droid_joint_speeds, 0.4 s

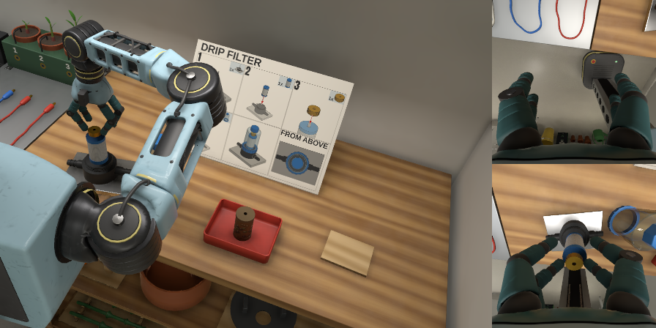R joints 106 11 -101 84 107 -84 159, 463 21 161, 0 0 -100, 4 -100 0, 45, tips 18 -31 131, 19 31 131, -19 23 128, -19 -23 128. L joints 39 114 -16 137 -60 92 -53, 287 330 234, 0 0 -100, 0 -100 0, 112, tips 19 66 131, 19 -66 131, -19 -66 131, -19 66 131. Torso joints 624. Base. Camera -304 -441 896, 71 9 -69, 23 -97 11

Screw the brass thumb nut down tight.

[-0.09, -0.03, 0.12, 0.03, -0.10, -0.08, -1.57, 0.59, 0.000, 0.000, 0.000, 0.000, 0.000, 0.000, 0.000, 0.011, 0.004, 0.000, -0.011, 0.004, 0.00, 0.00, 0.00, 0.00, 0.00, 0.00, 0.00, 0.00, 0.000, 0.000, 0.000, 0.000, 0.000, 0.000, 0.000, 0.000, 0.000, 0.000, 0.000, 0.000, -0.001, 0.000, 0.000, 0.000]
